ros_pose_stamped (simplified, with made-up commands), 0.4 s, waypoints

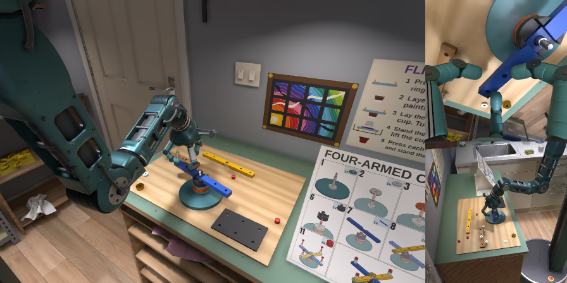R 415 201 94, 0 0 -100, -94 -35 0, 44, tips 0 -30 136, 27 15 136, -26 15 136. Base. Camera 115 -361 547, 51 70 -50, 80 -59 -1
pose: {position: {x: 0.4155, y: 0.2014, z: 0.0944}, orientation: {x: 0.822, y: -0.570, z: -0.002, w: 0.000}}
gripper: {position: 0.0443}
thumb: {thumb_x: 0.0000, thumb_y: -0.0302, thumb_z: 0.1362}
index: {index_x: 0.0266, index_y: 0.0154, index_z: 0.1360}
middle: {middle_x: -0.0264, middle_y: 0.0152, middle_z: 0.1362}
base: {forward: 0.0000, left: 0.0000, turn_left: 0.000}

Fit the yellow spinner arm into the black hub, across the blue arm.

pose: {position: {x: 0.5607, y: 0.2556, z: 0.0495}, orientation: {x: 0.794, y: -0.608, z: 0.001, w: 0.001}}
gripper: {position: 0.0437}
thumb: {thumb_x: 0.0000, thumb_y: -0.0311, thumb_z: 0.1364}
index: {index_x: 0.0266, index_y: 0.0156, index_z: 0.1359}
middle: {middle_x: -0.0268, middle_y: 0.0147, middle_z: 0.1361}
